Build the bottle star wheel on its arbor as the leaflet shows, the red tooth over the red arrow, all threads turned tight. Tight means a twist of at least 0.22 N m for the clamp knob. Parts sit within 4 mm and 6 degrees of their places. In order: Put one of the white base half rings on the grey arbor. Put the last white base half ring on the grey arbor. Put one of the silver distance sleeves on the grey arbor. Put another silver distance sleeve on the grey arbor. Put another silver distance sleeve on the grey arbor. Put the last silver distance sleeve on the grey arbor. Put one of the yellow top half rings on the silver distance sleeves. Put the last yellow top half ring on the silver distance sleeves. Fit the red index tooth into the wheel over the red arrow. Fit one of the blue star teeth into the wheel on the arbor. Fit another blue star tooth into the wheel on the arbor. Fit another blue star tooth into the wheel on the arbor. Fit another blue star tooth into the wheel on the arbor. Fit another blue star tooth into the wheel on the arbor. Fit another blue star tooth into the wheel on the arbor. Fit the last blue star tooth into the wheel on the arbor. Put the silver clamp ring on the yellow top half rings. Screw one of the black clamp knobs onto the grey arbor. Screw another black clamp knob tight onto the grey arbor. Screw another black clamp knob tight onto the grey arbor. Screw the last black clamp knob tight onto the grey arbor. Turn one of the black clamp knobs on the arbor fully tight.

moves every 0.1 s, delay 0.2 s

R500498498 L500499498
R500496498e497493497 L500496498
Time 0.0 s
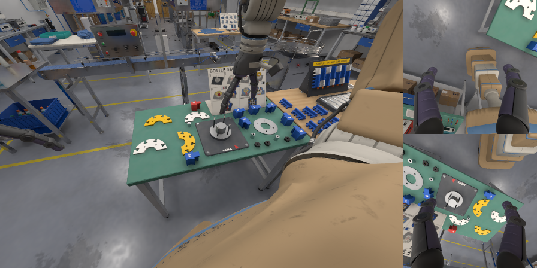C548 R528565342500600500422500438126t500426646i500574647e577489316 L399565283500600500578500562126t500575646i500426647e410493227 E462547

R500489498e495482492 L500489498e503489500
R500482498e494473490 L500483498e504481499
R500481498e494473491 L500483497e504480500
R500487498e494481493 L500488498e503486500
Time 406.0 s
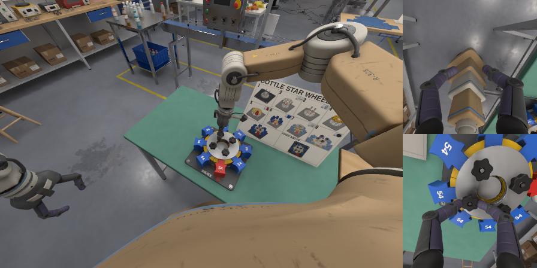C556 R520629339500600500464500407024t500479645i500520645e567537325 L396620266500600500528500596047t500532646i500468646e364529230 E483554

R503498499500554500500e499500500
R503499499500554500500e498498500
R503499499500554500500e498497500
R503498499499554500500
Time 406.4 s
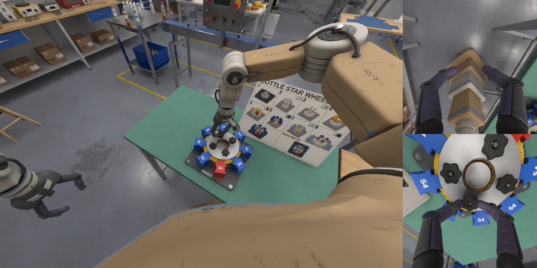C556 R520630339500600500407500464024t500480645i500521645e567537325 L396620266500600500528500596047t500532646i500468646e364530230 E483554

R503499499499554500500e499501500
R502499498500554500500
R502498498500553500500e498499500 Le501501502
R502499498500554500500e498498501
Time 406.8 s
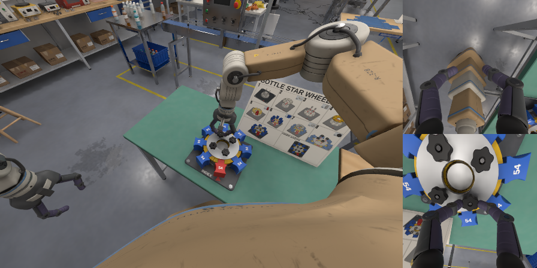C556 R520629339500600500409500542024t500480644i500521645e567536325 L396620266500600500528500596047t500532646i500468646e364529230 E483554

R502499498500551500500t500524489i500464481
R502498499500533500500t500508497i500486496
R502499499t500499500i500501500
R501499499500496500500t500497500i500503500
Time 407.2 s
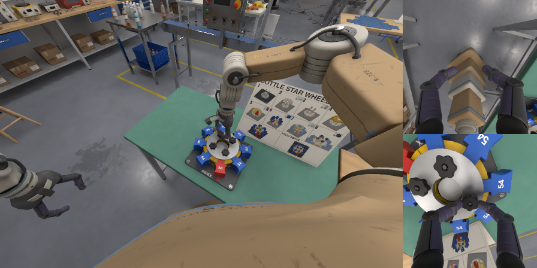C556 R521630339499600500463500593025t500479645i500521645e568537325 L396620266500600500528500596047t500532646i500468646e364530230 E483554

R501499498500486500500t500497500i500503500
R501499499500470500500i500502500
R500499499500456500500e494491500
R501499499500448500500
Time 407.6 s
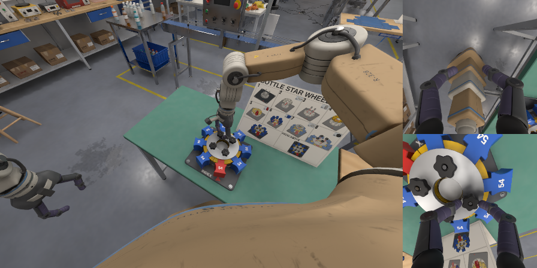C556 R521630339500600500453500588032t500476645i500524646e567538325 L396620266500600500528500596047t500532646i500468646e363530230 E483554

R501498499500448500500t500499500i500501500
R501498499500448500500
R501499499500447500500i500501500e493490499
R501499499500447500500t500498501i500502501
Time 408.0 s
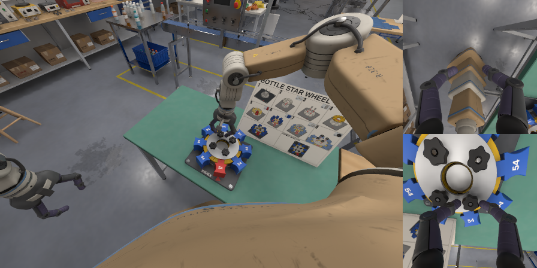C556 R520629339500600500405500533034t500475645i500526646e566534325 L396620266500600500528500596047t500532646i500468646e363530230 E483554

R501498499500448500500
R501498499500448500500
R501499499500448500500t500499500e491489498
R501499499500448500500t500499500e494494499
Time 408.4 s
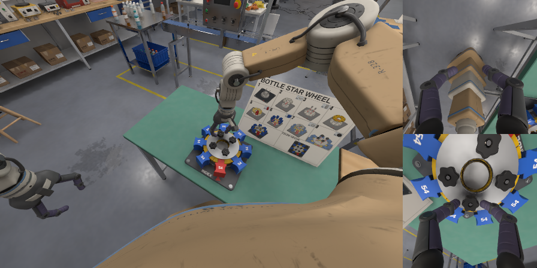C556 R520629339500600500411500455038t500473646i500528647e564529324 L396619266500600500528500596047t500532646i500468646e363530230 E483554

R501498499500448500500e498500500
R502499499500449500500e501504501
R501499499500448500500
R501499499500448500500e498500500
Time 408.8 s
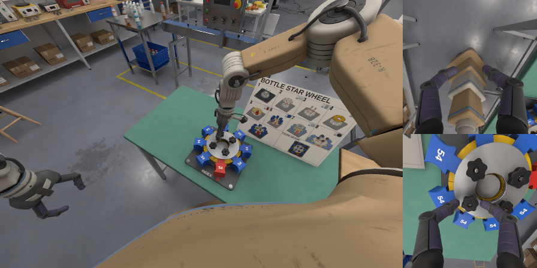C556 R520629339500600500477500403039t500472646i500528647e563527324 L396620267500600500528500596047t500532646i500468646e363530230 E483554

R501499499500449500500
R501499499500448500500e499501500
R501498499500446501500
R502499499500448501500e502504501
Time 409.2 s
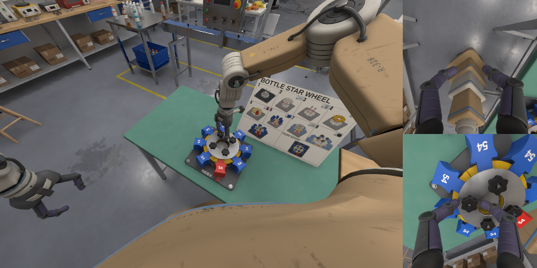C556 R520629339501600500544500410039t500472646i500528647e562527324 L396619266500600500528500596047t500532646i500468646e363530230 E483554

R501499499500447500500
R501499499500447500500e498501500
R501499499501447500500e500501500
R502499499501448500500e500502500
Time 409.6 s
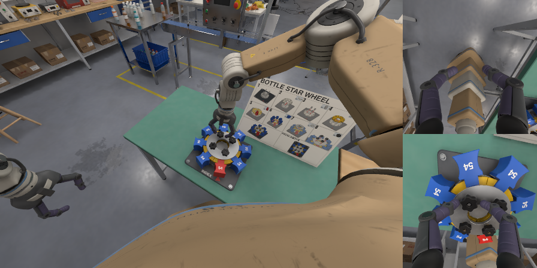C556 R520630339500600500595499468039t500472646i500528647e562527324 L396620267500600500528500596047t500532646i500468646e363530230 E483554

R501498499500448500500
R501499499500448500500e499501500
R501499499500451500500t500505500i500494500
R502499499500468500500t500503500i500495499
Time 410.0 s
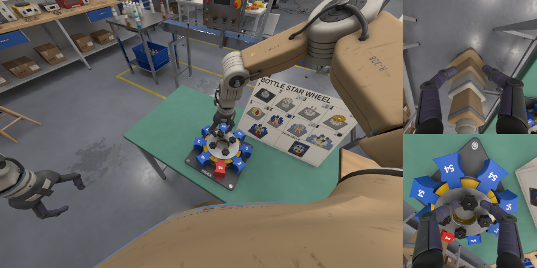C556 R520628339500600500589499545039t500472646i500528647e562526324 L396619266500600500528500596047t500532646i500468646e363529230 E483554

R501498499500484501500t500514496i500479493
Rt500499500i500495500
R501499499500499500500t500507498i500490497
Rt500520493i500472488
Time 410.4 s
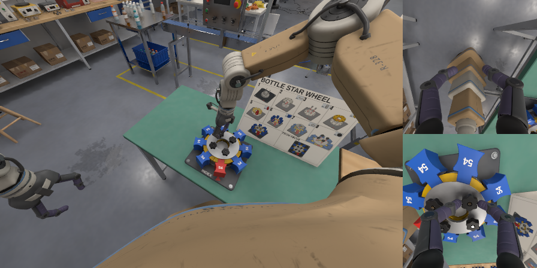C556 R520629339500600500564500577029t500476645i500522646e562525324 L396619266500600500528500596047t500532646i500468646e363529230 E483554

Rt500532485i500457475
R501499499500504500500t500533483i500455472
R501498500500522500500t500533483i500454471
R501498500500542500500
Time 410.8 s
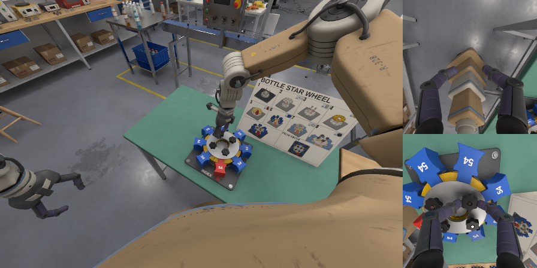C556 R521629339500600500564500577026t500478645i500521646e562525324 L396619266500600500528500596047t500532646i500468646e363529230 E483554

R501498500500552501500i500455472
R501498500500556500500
R502498500500555500500
R502498500501555500500
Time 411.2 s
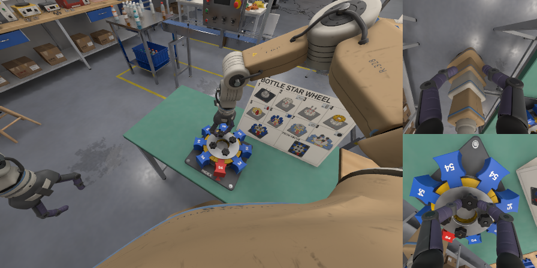C556 R520629338500600500596500526025t500478645i500520645e564528324 L396619267500600500528500596047t500532646i500468646e363529230 E483554

R502498500501556500500
R502498500500555500500
R502498500500555500500
R503498500500554499500
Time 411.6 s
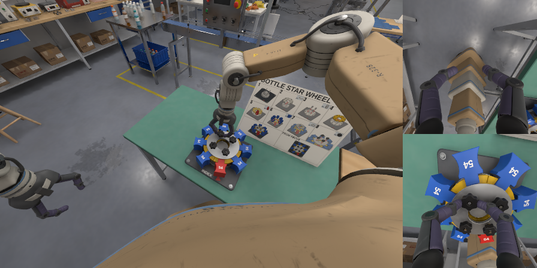C556 R520629338500600500585500448025t500478645i500520646e566533325 L396619267500600500528500596047t500532646i500468646e364529230 E483554

R503498500500555499500e497499501
R503498500500555500500
R504499500500555500500e499500500 Le501499502
R504498499500555500500e498500500 Le501499502
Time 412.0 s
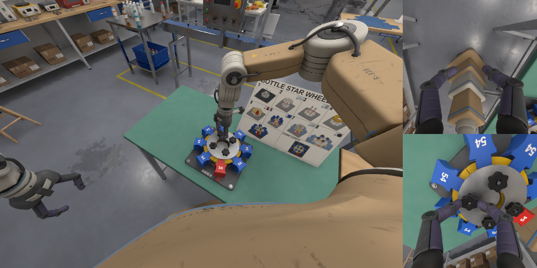C556 R520629338500600500521500402025t500478645i500520646e566536325 L396620266500600500528500596047t500532646i500468646e364530230 E483554

R504498499500555499500e498501501
R504499499500555499500e497501500
R504498499500555500500e498500500 Le501501502
R504498498500554500500e499498500
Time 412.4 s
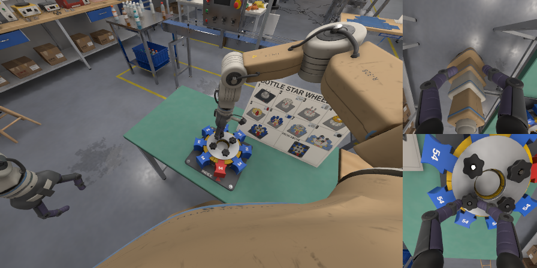C556 R520630339500600500444500417025t500478645i500520645e567537325 L396620266500600500528500596047t500532646i500468646e364529230 E483554

R504498498499555500500e499502500 Le501502502
R503498498499555500500e499501500
R503498498500555500500
R503498497500554500500e498500500 Le501499502
